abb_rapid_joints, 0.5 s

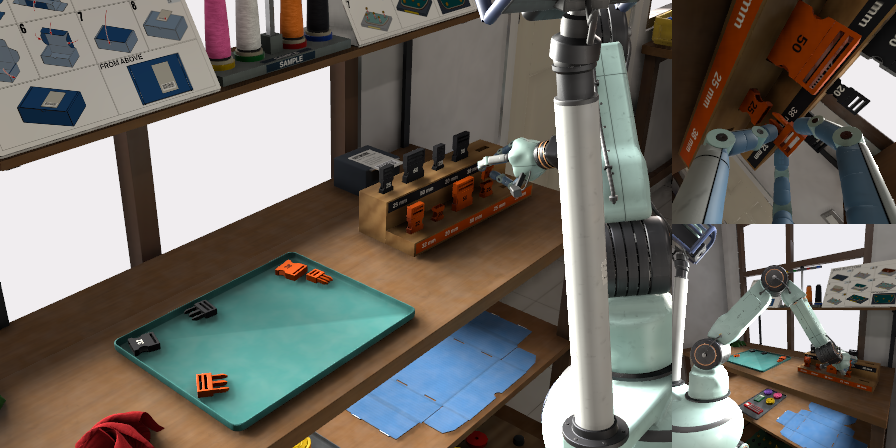R joints 54 31 113 -63 -53 29, 457 -396 106, 88 -10 -46, 47 5 88, 27, tips 0 -17 143, 22 8 145, -22 9 146. Torso joints 162. Base. Camera -492 1137 879, 61 -65 -46, -73 -68 -1
MoveAbsJ [53.9,30.6,113.2,-63.4,-52.6,28.6], vmax, fine, tool0;
g_MoveTo 27.0;
Set_thumb [0.0,-16.8,143.1];
Set_index [22.4,8.1,145.4];
Set_middle [-22.1,9.1,145.5];
Set_torso [162.4];
Set_base [0.0,0.0,0.0];

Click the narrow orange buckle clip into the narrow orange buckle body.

MoveAbsJ [53.5,31.6,112.6,-63.9,-51.1,30.2], vmax, fine, tool0;
g_MoveTo 12.0;
Set_index [12.1,6.6,142.1];
Set_middle [-12.2,6.5,142.3];
Set_base [-0.1,0.2,0.0];
